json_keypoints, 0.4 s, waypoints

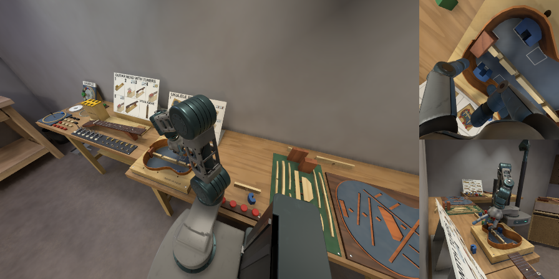R 297 -374 79, -11 -26 -96, 99 -3 -11, 55, tips 0 -68 161, -24 0 99, 0 6 153, -126 0 136. Base. Head -69 43. Camera -30 86 694, 26 -68 -68, -94 -35 0
{"arm": {"points": [310.5, -343.2, 194.1, 259.7, -372.8, 83.0, 334.1, -375.4, 74.9], "thumb": [0.0, -67.9, 160.6], "index": [-23.6, 0.0, 98.6], "middle": [0.0, 6.0, 152.7], "ring": [-125.9, 0.0, 135.8]}, "base": [0.0, 0.0, 0.000], "head": [-1.210, 0.752]}

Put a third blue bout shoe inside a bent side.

{"arm": {"points": [308.4, -343.5, 213.6, 251.4, -372.7, 103.7, 335.1, -375.1, 93.3], "thumb": [0.0, -77.9, 158.7], "index": [-23.5, 0.0, 99.3], "middle": [0.0, 6.0, 153.7], "ring": [-126.0, 0.0, 135.7]}, "base": [-0.1, 0.0, -0.001], "head": [-1.209, 0.752]}
